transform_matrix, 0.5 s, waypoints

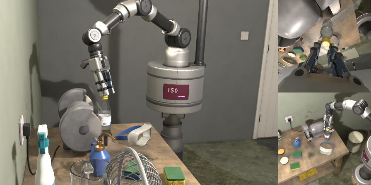R 507 -345 227, 17 29 -94, -87 49 0, 28. Camera 2043 -126 622, -97 -4 -25, -5 100 3
matrix: -0.465 -0.869 0.168 0.507 -0.818 0.495 0.294 -0.345 -0.339 -0.001 -0.941 0.227; gripper: 0.028

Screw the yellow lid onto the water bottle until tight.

matrix: -0.939 -0.026 0.343 0.513 -0.025 1.000 0.006 -0.354 -0.343 -0.003 -0.939 0.221; gripper: 0.019
